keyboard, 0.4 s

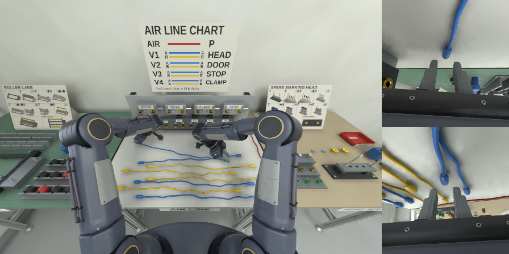R 195 583 398, 66 74 -13, 19 0 98, 25. L -328 583 526, -65 74 17, -25 0 -97, 25. Base. Camera 626, 0 67 74, 100 0 0

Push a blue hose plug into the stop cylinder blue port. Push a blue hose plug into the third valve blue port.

R> a1 f20 k1 q1 l4 L> a1 f21 i2 e2 j5
